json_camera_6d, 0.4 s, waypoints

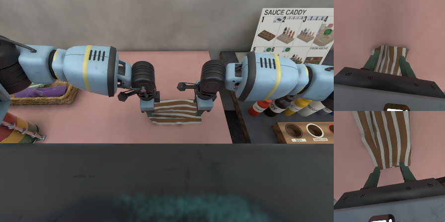R 132 -16 574, -1 41 91, -3 -91 41, 55. L -72 -13 577, -1 41 91, -3 -91 41, 55. Base. Head 0 60. Camera 1354, 0 -50 -87
{"right": {"position": [0.132, -0.016, 0.574], "rotation": [-0.999, 0.024, -0.021, -0.031, -0.913, 0.407], "gripper": 0.055}, "left": {"position": [-0.072, -0.013, 0.577], "rotation": [-1.000, 0.019, -0.022, -0.026, -0.911, 0.411], "gripper": 0.055}, "base": [0.000, 0.000, 0.000], "head": [0.002, 1.048]}

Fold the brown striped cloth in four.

{"right": {"position": [0.133, -0.037, 0.536], "rotation": [-0.999, 0.024, -0.021, -0.030, -0.913, 0.408], "gripper": 0.054}, "left": {"position": [-0.072, -0.034, 0.540], "rotation": [-1.000, 0.018, -0.021, -0.025, -0.912, 0.410], "gripper": 0.055}, "base": [0.000, 0.000, 0.000], "head": [0.001, 1.048]}
